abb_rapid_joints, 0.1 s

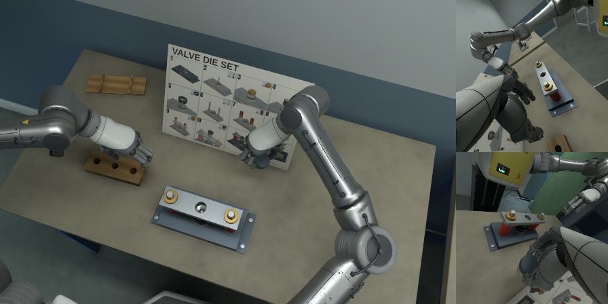R joints 72 51 -41 90 119 -100 -62, 614 -175 158, 0 -1 -100, -54 84 -1, 36, tips 14 24 134, 26 77 135, 7 76 135, -11 47 60. L joints 115 80 -96 127 132 -46 -27, 500 152 218, 1 -1 -100, -11 99 -1, 59, tips 12 -13 134, 25 -88 136, 7 -89 136, -11 -43 72. Torso joints 666. Base. Camera 174 -203 1157, 40 11 -91, 26 -97 -1
T_ROB_R: MoveAbsJ [71.7,50.7,-41.3,89.8,119.4,-99.7,-61.8], vmax, fine, tool0;
T_ROB_R: g_MoveTo 36.0;
T_ROB_R: Set_thumb [14.2,24.3,134.2];
T_ROB_R: Set_index [25.8,76.7,135.4];
T_ROB_R: Set_middle [6.8,76.4,135.3];
T_ROB_R: Set_ring [-11.0,47.1,60.0];
T_ROB_L: MoveAbsJ [115.1,80.0,-95.8,126.8,132.5,-45.9,-27.4], vmax, fine, tool0;
T_ROB_L: g_MoveTo 59.4;
T_ROB_L: Set_thumb [12.4,-12.9,134.2];
T_ROB_L: Set_index [25.1,-88.4,135.5];
T_ROB_L: Set_middle [6.8,-88.7,135.5];
T_ROB_L: Set_ring [-11.2,-43.5,71.6];
Set_torso [665.7];
Set_base [0.0,0.0,0.0];

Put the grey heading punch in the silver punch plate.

T_ROB_R: MoveAbsJ [72.7,49.0,-40.6,96.0,122.0,-98.9,-57.3], vmax, fine, tool0;
T_ROB_R: g_MoveTo 21.3;
T_ROB_R: Set_thumb [14.2,45.8,128.2];
T_ROB_R: Set_index [24.8,65.7,133.4];
T_ROB_R: Set_middle [7.4,66.1,131.4];
T_ROB_R: Set_ring [-10.9,47.2,60.0];
T_ROB_L: MoveAbsJ [114.2,80.4,-95.8,126.1,132.3,-46.8,-28.5], vmax, fine, tool0;
T_ROB_L: g_MoveTo 59.8;
T_ROB_L: Set_thumb [12.5,-12.7,134.2];
T_ROB_L: Set_index [25.1,-88.5,135.5];
T_ROB_L: Set_middle [6.8,-88.8,135.5];
T_ROB_L: Set_ring [-11.1,-43.5,71.7];
Set_base [0.0,0.1,0.0];
